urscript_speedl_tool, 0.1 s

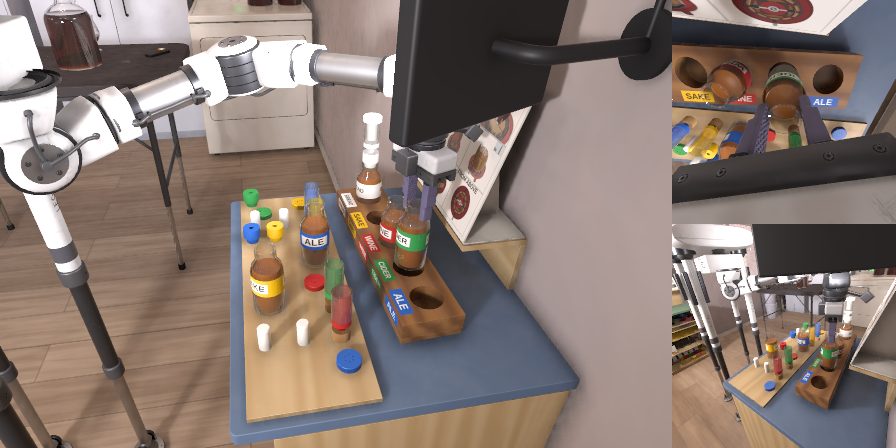R 146 425 689, 0 100 0, 49 0 -87, 36. Base. Camera 606, 0 56 83, 100 -1 0

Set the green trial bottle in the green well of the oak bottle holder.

speedl(in_tool([0.003, -0.003, 0.024, 0.00, 0.00, 0.00]), a=5)
rq_move(184)
set_base([0.000, 0.000, 0.00])
